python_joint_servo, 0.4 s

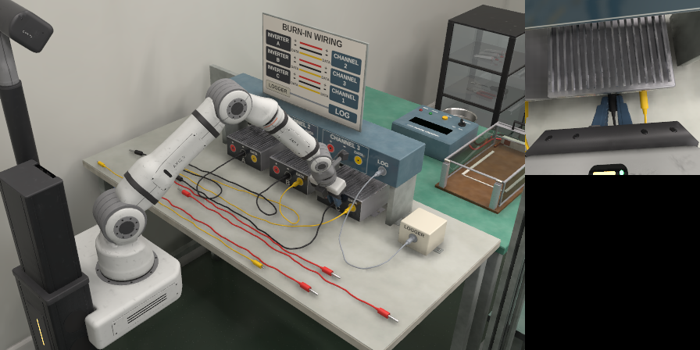R joints 18 47 90 22 20 -36, 723 -190 49, 43 -1 -90, -2 -100 0, 14. Torso joints 478. Camera -623 -1156 1173, 61 59 -53, 69 -73 -1
arm.servo_j([0.320, 0.815, 1.572, 0.382, 0.353, -0.627])
arm.gripper.move(0.014)
torso.move(0.478)

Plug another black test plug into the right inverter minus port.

arm.servo_j([0.324, 0.812, 1.583, 0.420, 0.337, -0.667])
arm.gripper.move(0.025)
